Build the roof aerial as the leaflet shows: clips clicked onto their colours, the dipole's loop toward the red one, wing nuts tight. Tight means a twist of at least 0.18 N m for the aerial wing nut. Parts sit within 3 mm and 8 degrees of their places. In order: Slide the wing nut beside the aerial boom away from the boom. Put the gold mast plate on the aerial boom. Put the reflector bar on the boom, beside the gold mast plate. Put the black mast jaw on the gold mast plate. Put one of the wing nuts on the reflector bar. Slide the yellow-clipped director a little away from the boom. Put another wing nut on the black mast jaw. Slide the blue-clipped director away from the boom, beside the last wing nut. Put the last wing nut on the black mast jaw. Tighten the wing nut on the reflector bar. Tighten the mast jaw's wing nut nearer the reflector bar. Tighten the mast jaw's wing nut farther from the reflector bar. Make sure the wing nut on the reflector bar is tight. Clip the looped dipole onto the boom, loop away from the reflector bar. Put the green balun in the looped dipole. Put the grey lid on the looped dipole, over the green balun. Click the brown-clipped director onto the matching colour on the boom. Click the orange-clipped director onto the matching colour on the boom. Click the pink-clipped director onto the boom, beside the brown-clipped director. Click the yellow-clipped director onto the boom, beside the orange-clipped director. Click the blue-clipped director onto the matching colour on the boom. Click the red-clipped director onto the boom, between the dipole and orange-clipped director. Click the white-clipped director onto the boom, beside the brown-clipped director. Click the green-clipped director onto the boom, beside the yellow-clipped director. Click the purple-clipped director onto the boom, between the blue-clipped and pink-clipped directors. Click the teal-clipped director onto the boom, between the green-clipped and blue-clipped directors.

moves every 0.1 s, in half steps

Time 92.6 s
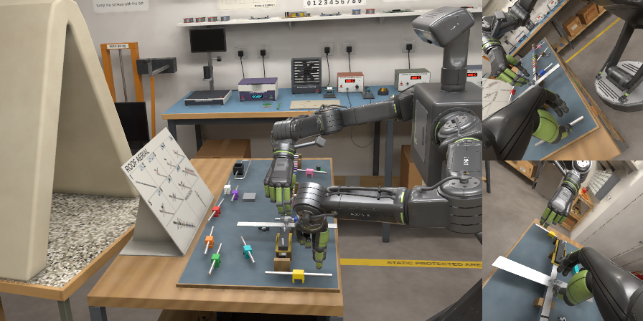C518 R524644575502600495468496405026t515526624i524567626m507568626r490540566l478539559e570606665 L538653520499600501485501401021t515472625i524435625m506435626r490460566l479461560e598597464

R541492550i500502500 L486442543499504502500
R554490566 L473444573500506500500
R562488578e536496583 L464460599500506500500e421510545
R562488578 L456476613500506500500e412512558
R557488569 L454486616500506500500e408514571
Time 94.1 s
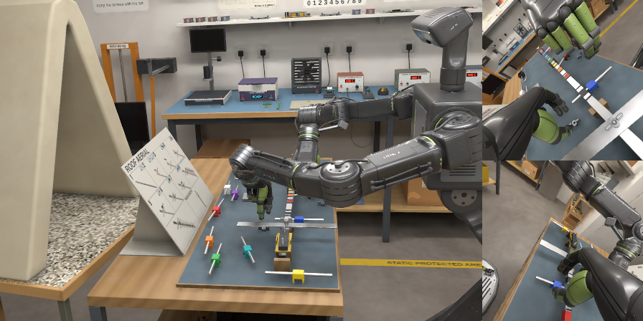C518 R545640602502600494468495405031t515524624i524570626m507570626r490540566l478539559e584606694 L509655593500600500468500405025t515473625i524434626m506433626r490460566l479461560e552607520

L501528498502500501500
L503512497
L501502498
hold
hold
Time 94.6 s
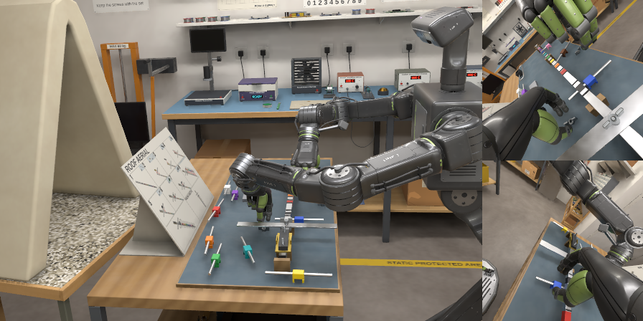C518 R545640601502600494468495405031t515524624i524570626m507570626r490540566l478539559e584606694 L508659593500600501468500405025t515473625i524434626m506433626r490460566l479461560e553609520

L503508497500502500500
L504520495503504500500
L504524495
L503520497
R503498500 L503512500
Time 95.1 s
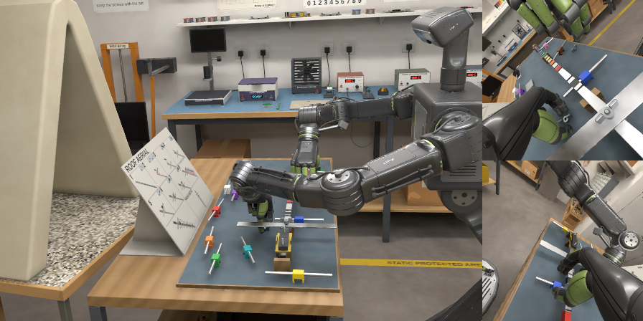C518 R545640601502600494468495405031t515524624i524570626m507570626r490540566l478539559e584606694 L509664592500600502467502406025t515473625i524434626m506433626r490460566l479461560e553612521

hold
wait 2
Lt500492500i500506500m500506500
hold
Li500506500m500506500
Lt500493499i500506499m500506499
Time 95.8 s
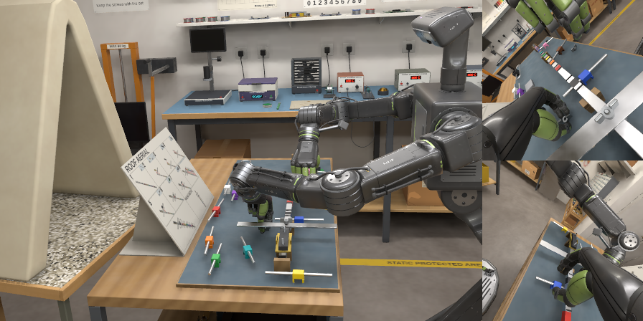C518 R546640601502600494468495405031t515524624i524570626m507570626r490540566l478539559e584606694 L509664593500600502467502406014t515468625i524439626m506439626r490460566l479461560e554612521

Lt500494500i500506500m500506500
Lt500494500i500505500m500506500
Lt500498499i500501500m500501499
Lt501494498i499501499m500503498l500500499
Lt501489496i499503498m500505497r500500497l500500497
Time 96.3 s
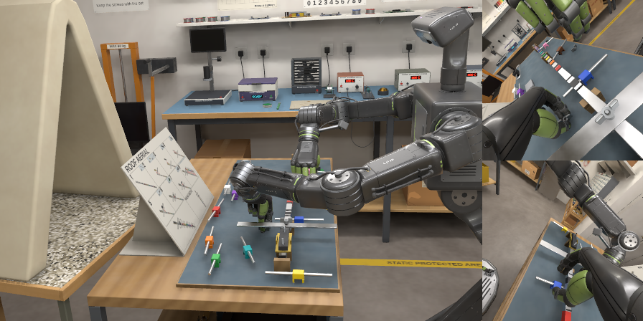C518 R546640601502600494468495405031t515524624i524570626m507570626r490540566l478539559e584606694 L509664593500600502467502406006t515464625i524443626m506442626r490460566l479461560e554612521

Lt501487495i499505498m500506497l501500497
L501490498i499505498r500500497
L503474500m499507497r500500497l501499497
L504448495t500491498
L503424487500496500500t500493498i499503499m499507497r500500497
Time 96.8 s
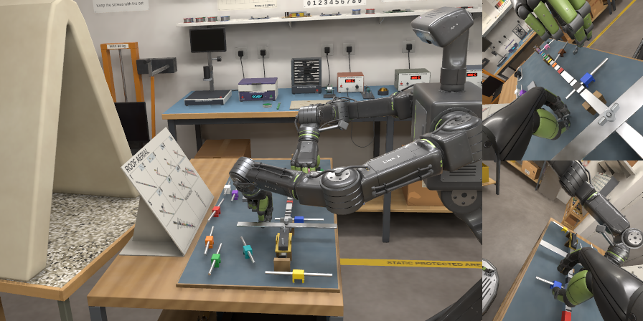C518 R546640601502600494468495405031t515524624i524570626m507570626r490540566l478539559e584606694 L509661593500600502467502406004t515462624i524444625m506442626r490460561l479460555e553610519

R497506497500498500500 L509418463500488500500r500499497l500500498e503458452
R488522495502492501500 L515428428498482499500t501491497l500500498
R475542492503486503500 L520446398498478499500r500499498l500500498
R462560485505480504500 L524468385500478500500t501490497i499504499r500499498l500499498
R461562487506478505500 L525486381500478500500t500489497m500507497
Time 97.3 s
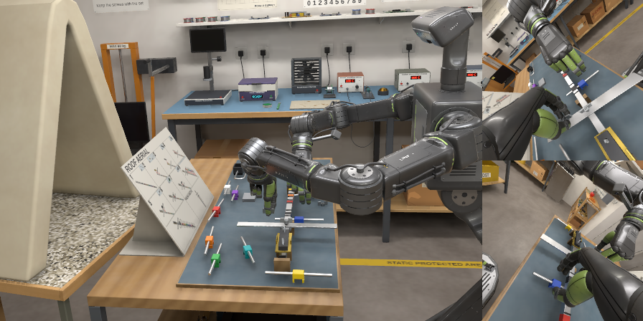C518 R540649600501600497478497402031t515524624i524570626m507570626r490540566l478539559e582610689 L513643572499600501483501402004t515463624i524444625m506443626r490459557l478460552e560602497

R471546491505484504500 L524496382500478500500r500499499
R484526497503492503500 L523500389500480497500t500488496r500499499l500499499e564492421
L522498402500482497500e560488435
R502500501 L518500425498486499500t500490497r499499499e544490456
L511502451500492500500t500492497i499503499m500506497
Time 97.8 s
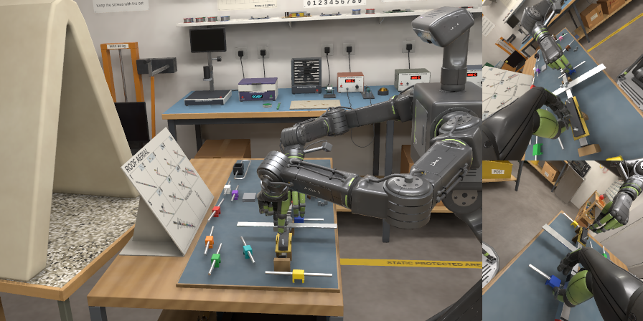C518 R535656598500600500486499401031t515524624i524570626m507570626r490540566l478539559e580613684 L517643545499600501500501400004t515462624i524444625m506442626r490458556l478458551e577600477

L506502476500496500500
L502500491
hold
hold
hold
L503498503498500499500
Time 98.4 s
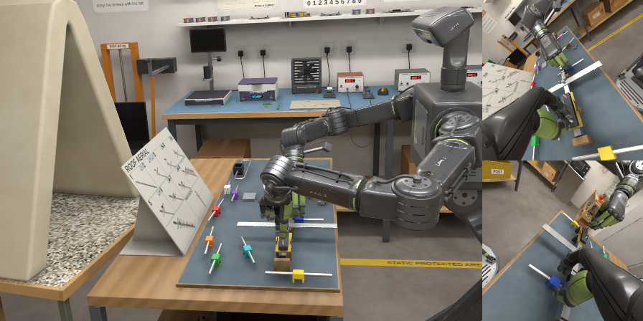C518 R535656598499600499486499401031t515524624i524570626m507570626r490540566l478539559e580613684 L518643540499600501503501400005t515463624i523444625m507443626r489457556l478458551e579600475

L503500503
L503502503
L503506503
L503508503
L503508503
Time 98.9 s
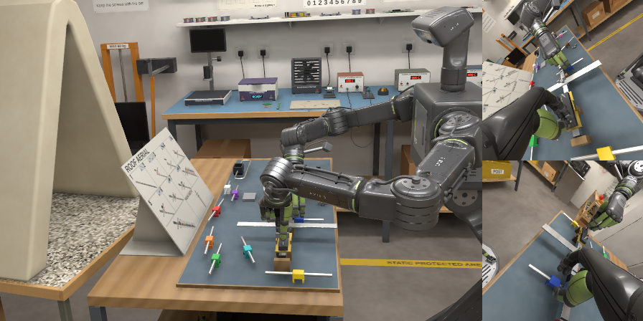C518 R535656598499600499486499401031t515524624i524570626m507570626r490540566l478539559e580613684 L518645540500600501503501400005t515463624i523444625m507443626r489457556l478458551e579601475

L502506501
L502506501
L503506503
L504506501
L504504501
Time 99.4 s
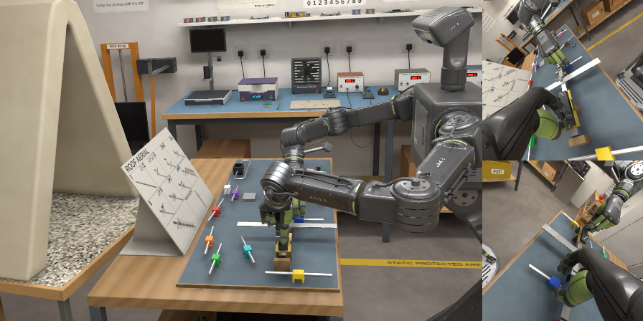C518 R535656598499600499486499401031t515524624i524570626m507570626r490540566l478539559e580613684 L518647540500600501503501400005t515463624i523445625m507443625r489457556l478458551e579601475

L502502501
hold
L502498501t500490497m499506498
Lt501489497
hold
hold
